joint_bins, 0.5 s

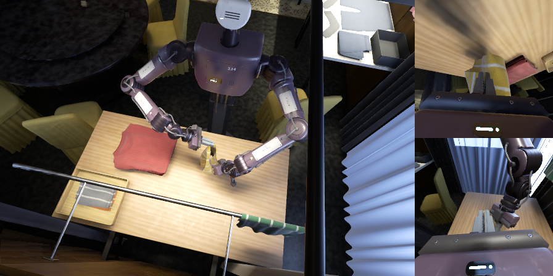R joints 36 49 -49 116 -57 14 -144, 378 9 1165, -11 87 -48, 98 17 9, 3. L joints 80 30 -120 85 -37 28 4, 421 43 978, -29 -52 -80, 62 -74 26, 3. Torso joints 940. Base. Camera 905 52 2265, -45 -6 -89, -21 98 4

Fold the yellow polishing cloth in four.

117 139 134 139 143 112 133 10 130 139 132 138 133 106 134 0 128 128 128 128
